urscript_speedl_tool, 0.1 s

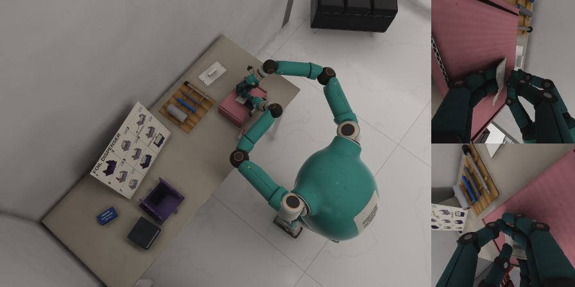R 88 1868 949, -65 73 -20, 70 68 21, 0, tips 0 -4 145, 12 6 146, -12 4 147. L 121 1873 903, -59 59 55, -43 -81 40, 16, tips 0 17 146, 12 -16 147, -12 -15 146. Base. Camera 1981, -2 94 33, 100 2 0

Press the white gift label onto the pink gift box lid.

speedl(in_tool([-0.015, 0.028, 0.033, 0.00, 0.00, 0.00]), a=5) # right
rq_move(255) # right
set_thumb([0.000, 0.000, 0.000]) # right
set_index([0.000, 0.000, 0.000]) # right
set_middle([0.000, 0.000, 0.000]) # right
speedl(in_tool([0.000, 0.000, 0.000, 0.00, 0.00, 0.00]), a=5) # left
rq_move(223) # left
set_thumb([0.000, 0.000, 0.000]) # left
set_index([0.000, 0.000, 0.000]) # left
set_middle([0.000, 0.000, 0.000]) # left
set_base([0.000, 0.000, 0.00])
